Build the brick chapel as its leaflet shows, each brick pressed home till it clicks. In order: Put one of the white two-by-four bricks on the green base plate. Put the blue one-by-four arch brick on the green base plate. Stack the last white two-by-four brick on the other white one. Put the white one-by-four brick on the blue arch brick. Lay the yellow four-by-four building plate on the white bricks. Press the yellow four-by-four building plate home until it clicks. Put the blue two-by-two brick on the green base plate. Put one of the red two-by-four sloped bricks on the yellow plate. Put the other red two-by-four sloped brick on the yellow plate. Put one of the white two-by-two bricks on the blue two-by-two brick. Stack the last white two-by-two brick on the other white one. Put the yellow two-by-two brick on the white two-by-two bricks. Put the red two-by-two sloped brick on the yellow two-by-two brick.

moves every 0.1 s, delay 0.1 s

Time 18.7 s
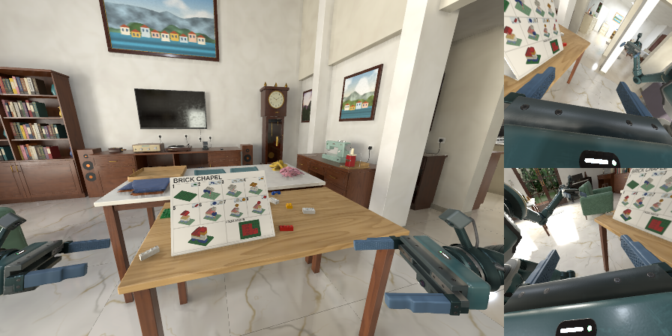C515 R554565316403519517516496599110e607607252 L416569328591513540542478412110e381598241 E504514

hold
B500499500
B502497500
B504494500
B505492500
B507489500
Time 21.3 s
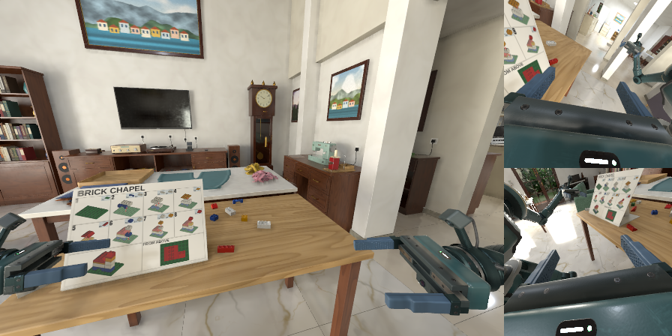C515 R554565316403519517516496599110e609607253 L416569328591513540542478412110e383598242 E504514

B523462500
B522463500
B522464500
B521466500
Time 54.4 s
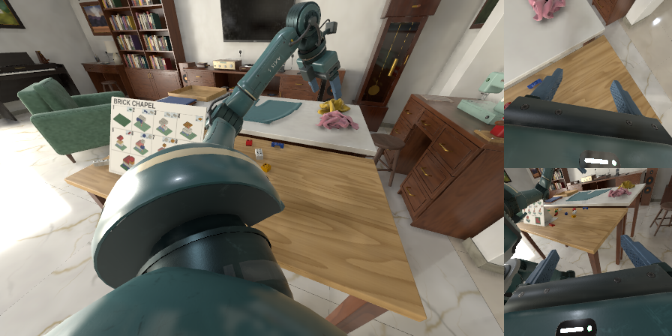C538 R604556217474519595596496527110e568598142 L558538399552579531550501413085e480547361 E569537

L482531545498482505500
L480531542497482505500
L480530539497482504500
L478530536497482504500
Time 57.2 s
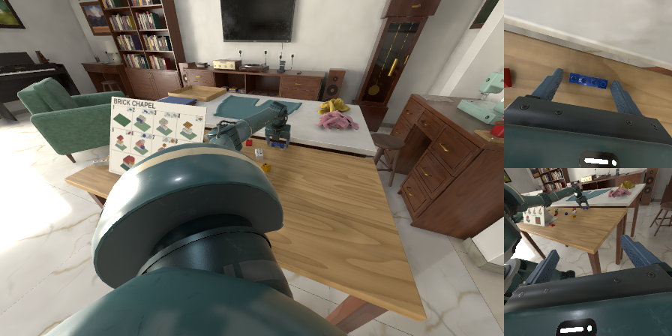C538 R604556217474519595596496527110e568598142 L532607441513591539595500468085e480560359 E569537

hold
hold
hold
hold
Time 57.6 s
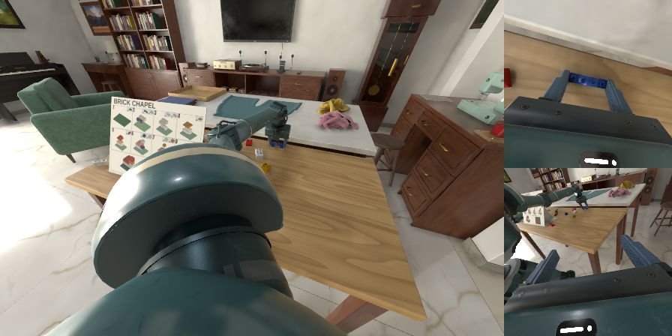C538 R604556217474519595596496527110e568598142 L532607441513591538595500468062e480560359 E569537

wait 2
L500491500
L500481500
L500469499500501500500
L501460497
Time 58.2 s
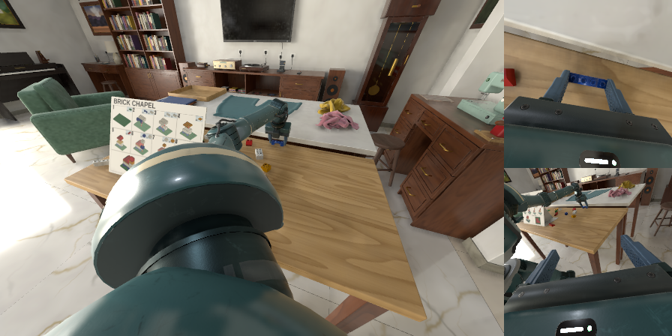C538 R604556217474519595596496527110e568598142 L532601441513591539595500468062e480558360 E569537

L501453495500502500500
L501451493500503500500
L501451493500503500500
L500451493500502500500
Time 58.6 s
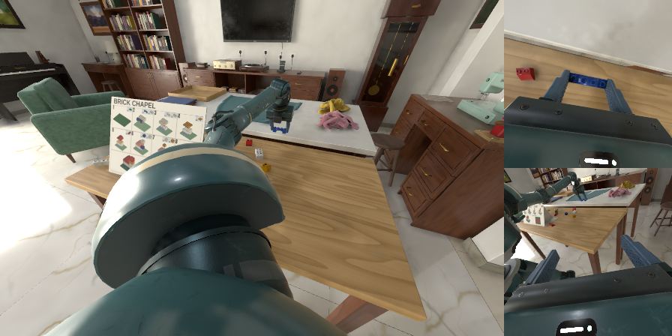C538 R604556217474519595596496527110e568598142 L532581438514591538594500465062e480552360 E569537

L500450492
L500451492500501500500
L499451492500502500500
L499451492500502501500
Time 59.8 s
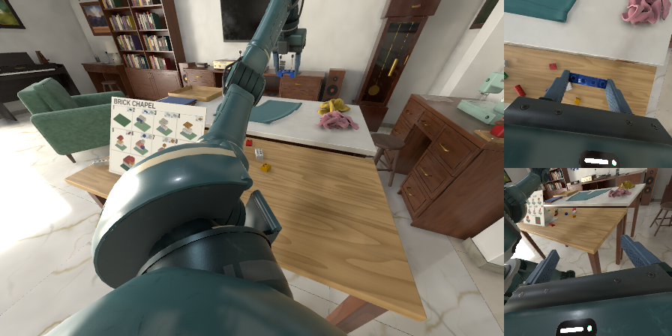C538 R604556217474519595596496527110e568598142 L531524428517592536591500458062e495522357 E569537

hold
hold
hold
B498502500
B494505501
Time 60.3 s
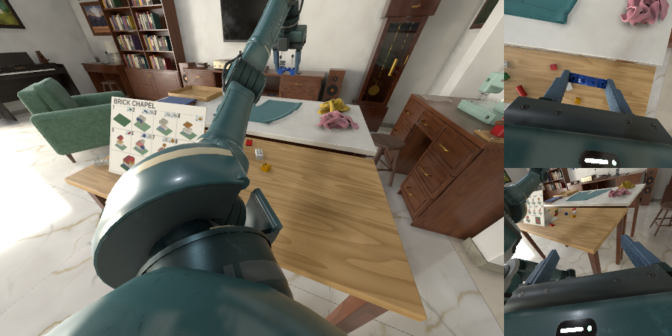C538 R604556217474519595596496527110e568598142 L531524428517591537590500457062e495522357 E569537

B489508501
B485512502
B482515502
B478518502
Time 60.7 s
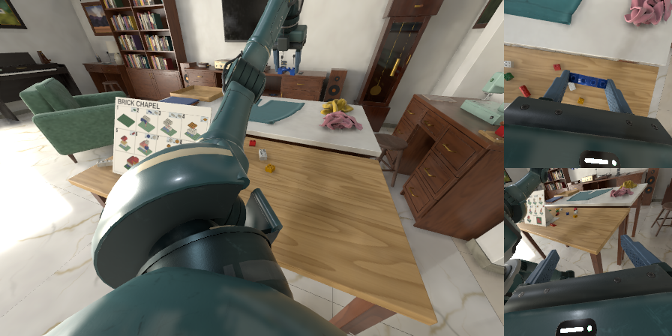C538 R604556217474519595596496527110e567598143 L531524428517591537590500457062e493522358 E569537

B474521503
B471524503
B468526504
B465528504
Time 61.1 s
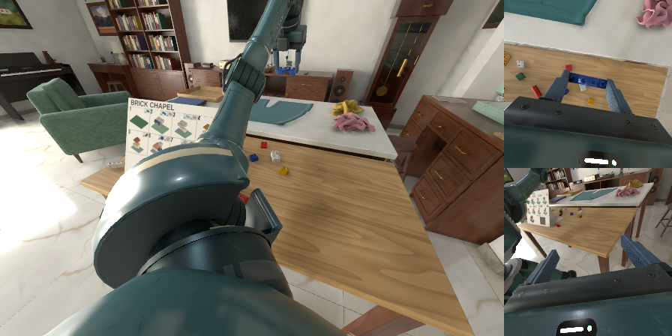C538 R604556217474519595596496527110e566598143 L531524428517591537590500457062e492522358 E569537

B462530504
B460533504
B457535505
B456536505
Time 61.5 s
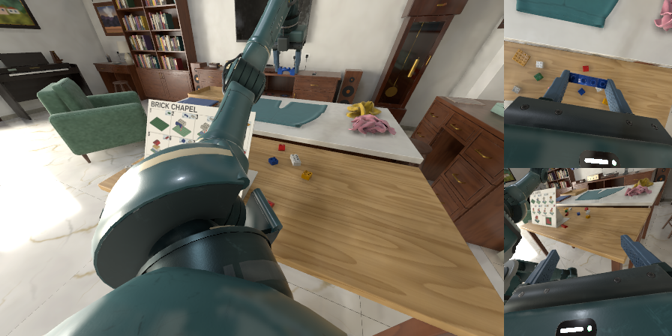C538 R604556217474519595596496527110e565598143 L531524428517591537590500457062e492522358 E569537

B454536505
B454537505
B454537505
B453538505
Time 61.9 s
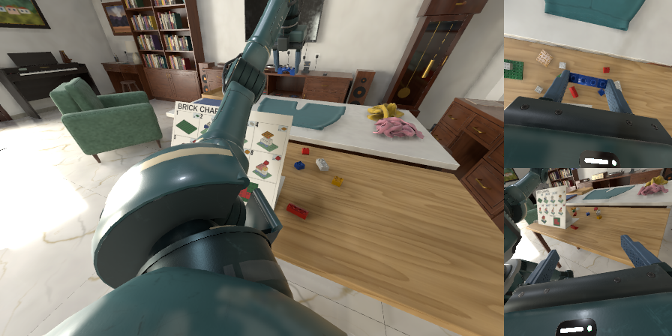C538 R604556217474519595596496527110e565598143 L531524428517591537590500457062e492522358 E569537

B452538506
B453537506
B455537505
B456536504
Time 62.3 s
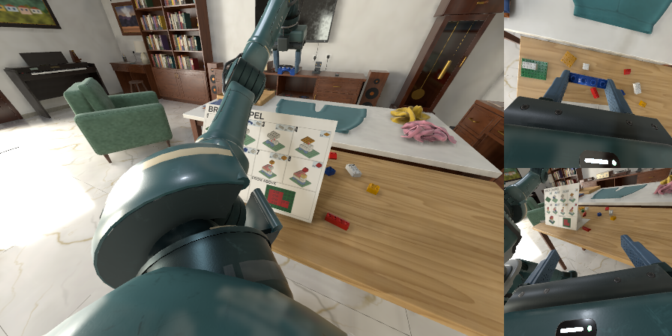C538 R604556217474519595596496527110e566598143 L531524428517591537590500457062e492522358 E569537

B457535505
B460533505
B462531504
B464529504
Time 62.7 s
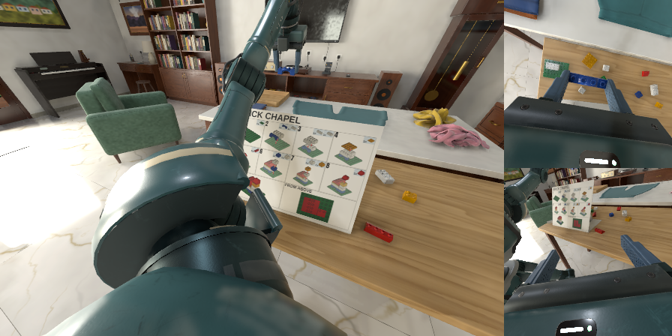C538 R604556217474519595596496527110e566598143 L531524428517591537590500457062e492522358 E569537

B467526504
B470524503
B473522503
B477519503
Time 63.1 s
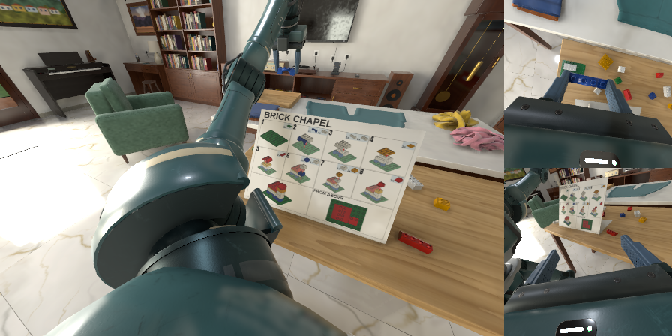C538 R604556217474519595596496527110e567598143 L531524428517591537590500457062e493522358 E569537

B481516502
B484513501
B488509501
B493506501
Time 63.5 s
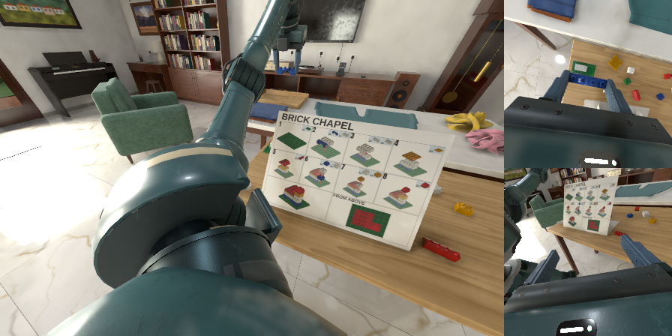C538 R604556217474519595596496527110e568598142 L531524428517591536590500457062e494522357 E569537

hold
hold
hold
hold
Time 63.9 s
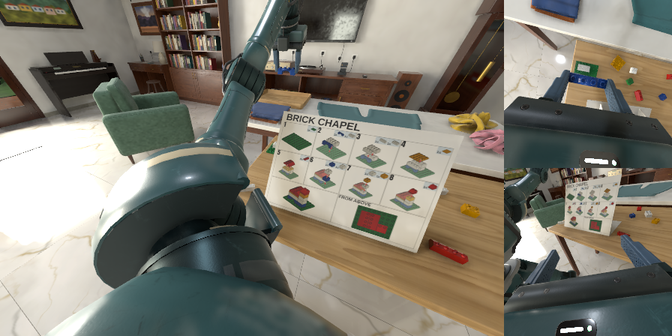C538 R604556217474519595596496527110e568598142 L531524428517591537590500457062e495522357 E569537

hold
L500509500
L500520500
L500535502499500499500
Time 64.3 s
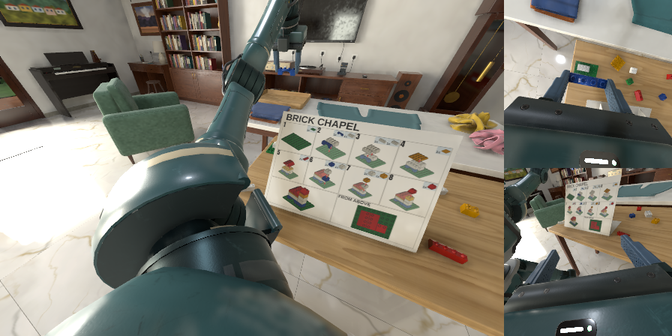C538 R604556217474519595596496527110e568598142 L531526428517591537591500458062e492526359 E569537

L501546502
L500552503498500500500
L499554505497501500500
L499555506497502501500
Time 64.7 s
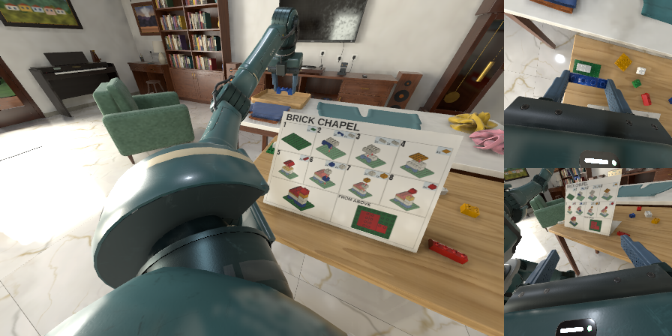C538 R604556217474519595596496527110e568598142 L531547430517592535590499457062e482539361 E569537

L499554507497502501500
L499555508497502502500
L499554508498502502500
L499555505498502502500
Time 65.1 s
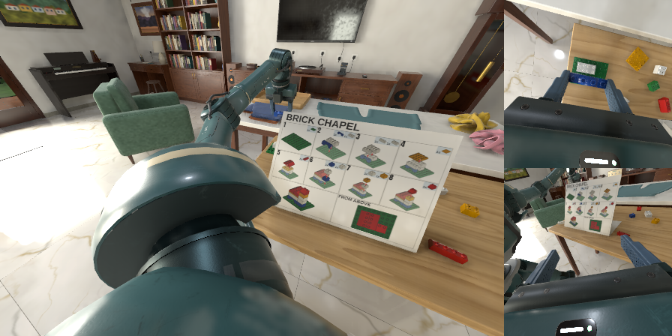C538 R604556217474519595596496527110e568598142 L531571433516594531589500455062e478545361 E569537

L499554501
L499545495501499499500
L500535488504497498500
L500527483505497498500
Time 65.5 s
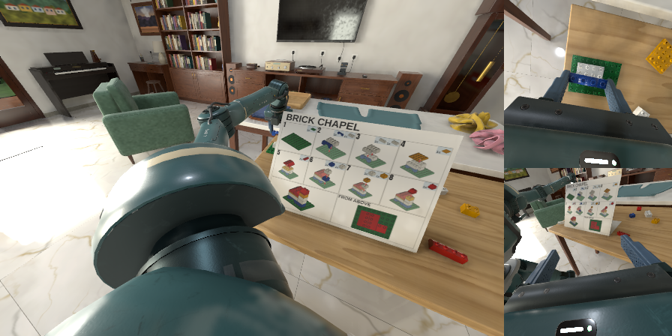C538 R604556217474519595596496527110e568598142 L531593433515594531589501455062e471548360 E569537

L500518484504498498500
L500509491501499498500
L500503497
L500500500500500500500
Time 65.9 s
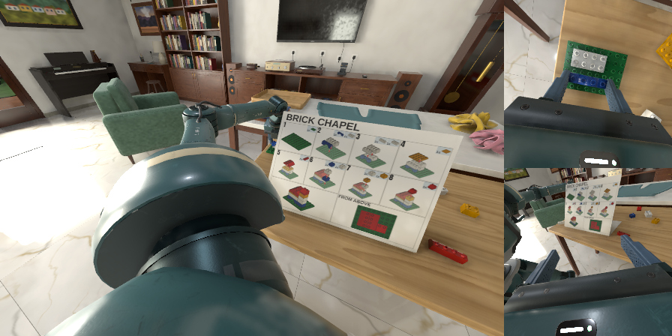C538 R604556217474519595596496527110e568598142 L531599428517592536590500457062e465547359 E569537

hold
L500500500
L498504499
L495507498501500499500
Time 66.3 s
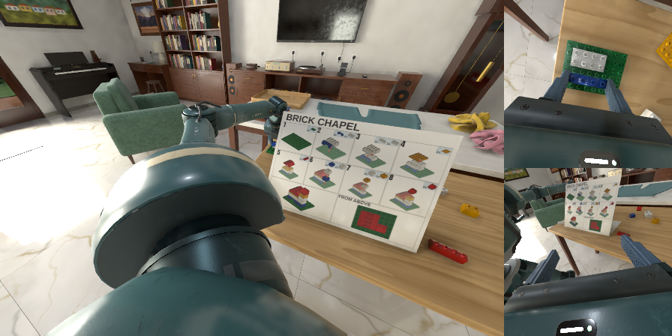C538 R604556217474519595596496527110e568598142 L531600427517592536590500457062e465547358 E569537

L496509499
L498509499
L499507500
L499504500
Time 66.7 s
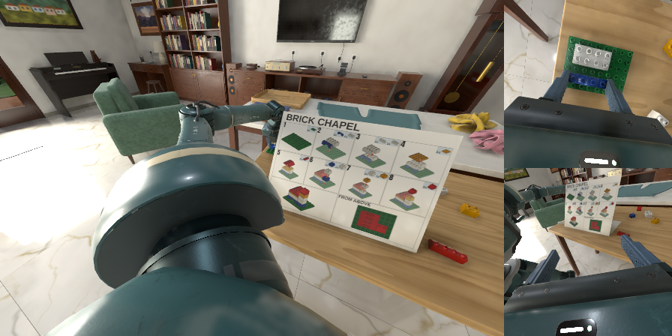C538 R604556217474519595596496527110e568598142 L530603427518591537590500457062e463546358 E569537

L500504500
L500504500
L500505500
L500506500
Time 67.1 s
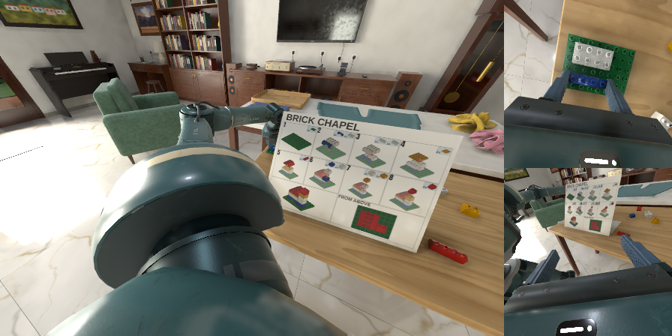C538 R604556217474519595596496527110e568598142 L530605427518591537590500457062e463546358 E569537

L500509500499500501500
L500510500
L500511500498500500500
L500512500
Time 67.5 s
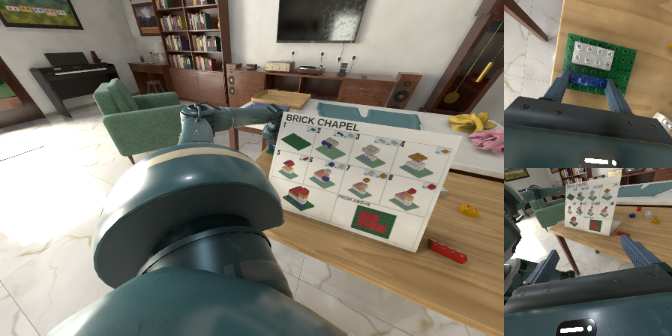C537 R604557217474519595596496527110e568599143 L530606428518591538590500457062e464547359 E569537

hold
L500511500
L500508500
L500505500499500500500
L500501500
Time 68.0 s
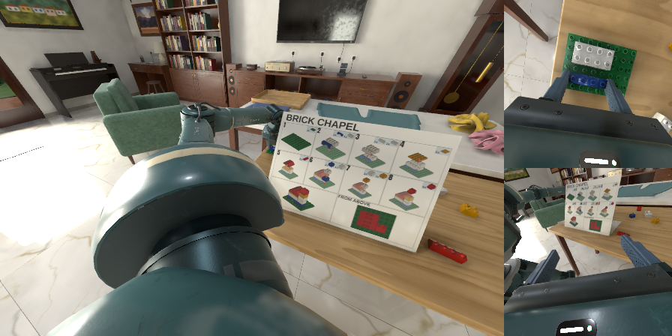C538 R604557217474519595596496527110e568599143 L530605427518591537590500457062e464547359 E569537

L500497500
L500497500500500499500
L500497500
hold
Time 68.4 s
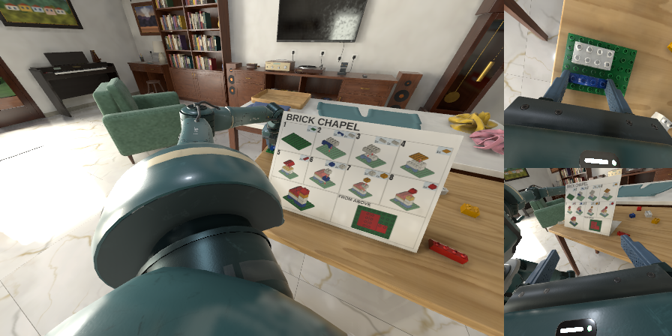C538 R604556217474519595596496527110e568598142 L530605427518591537590499457062e463546358 E569537

hold
L500501500
L500503500500500500515
hold
L500501500
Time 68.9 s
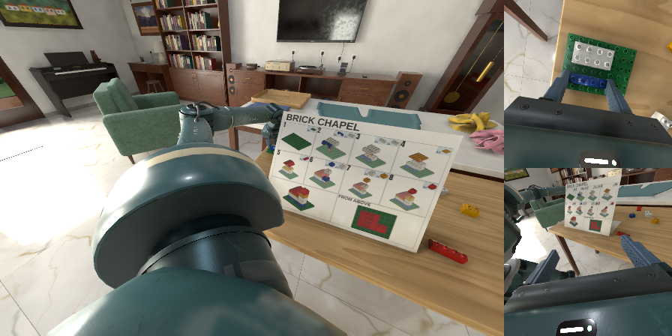C538 R604556217474519595596496527110e568598142 L530605427518591537590499457070e463546358 E569537

hold
hold
hold
L500492500
L500483501501499500500
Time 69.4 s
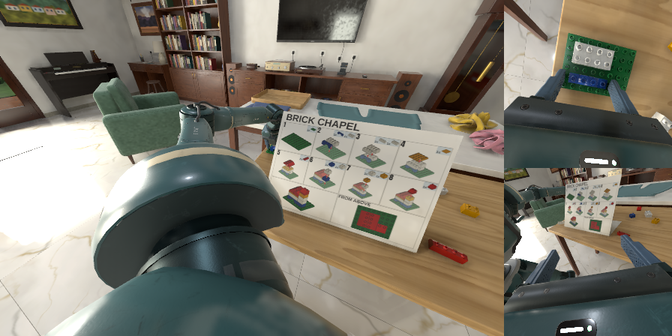C538 R604556217474519595596496527110e568598142 L530605427518591537590499457077e463546358 E569537

L500483505502498500500
L501488511503496499500
L503489527505493498500
L503487542507490497500
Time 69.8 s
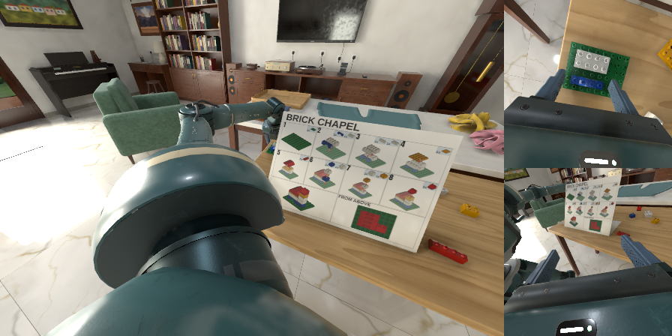C538 R604556217474519595596496527110e568598142 L530598431517589541592500462077e466547359 E569537

L502484548508490497500
L500478546509489497500
L495467533509489498500
L490457517509489499500
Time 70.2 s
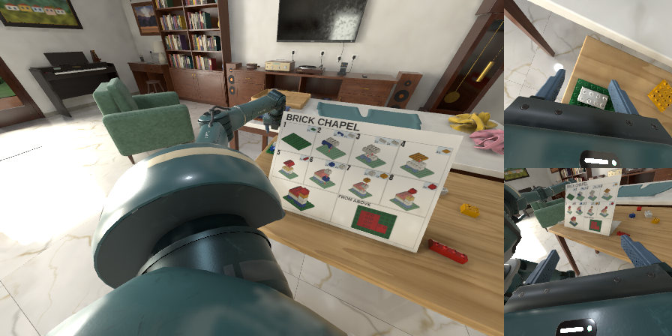C538 R604556217474519595596496527110e568598142 L530590450513584553597499477077e478550360 E569537

L486451503509490499500
L484449493508491499500
L482449488507492499500
L481451487507492500500
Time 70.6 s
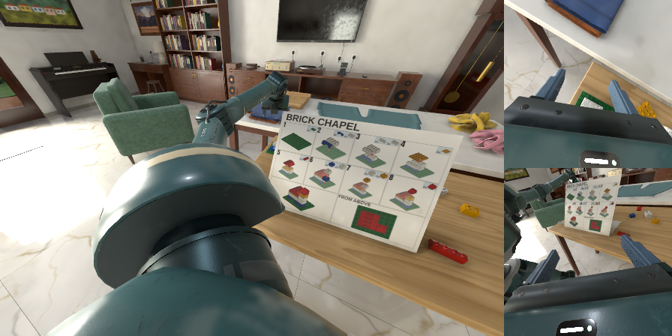C538 R604556217474519595596496527110e568598142 L523568450506576565600499492077e471545360 E569537

L477451489507492500500
L474453492507492500500
L470457496508492501500
L470462499508492501500
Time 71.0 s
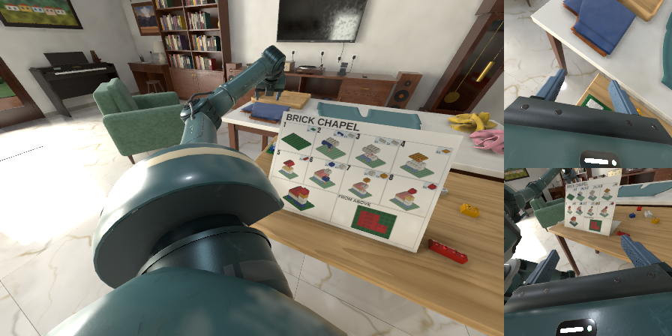C538 R604556217474519595596496527110e568598142 L512547445497568573600500504077e464542358 E569537

L476472501506492501500
L485483501505494501500
L492492501
L497498500501499500500
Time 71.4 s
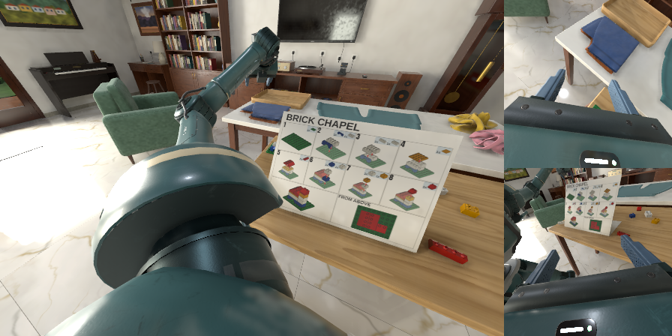C538 R604556217474519595596496527110e568598142 L503536445489562578599500514077e462541358 E569537

hold
hold
L500500500
hold
B501499500
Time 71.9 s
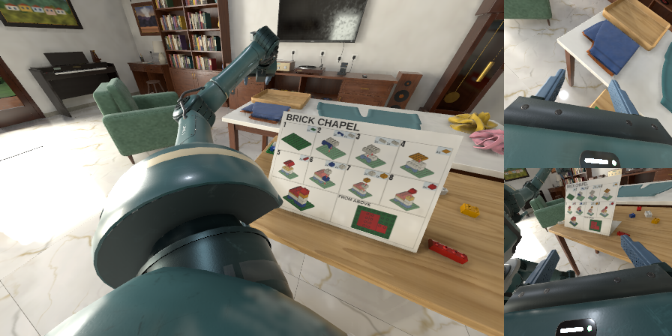C538 R604556217474519595596496527110e568598142 L502536445489561578599500514077e462541358 E569537

B503497499
B505495499
B507492499
B510488498
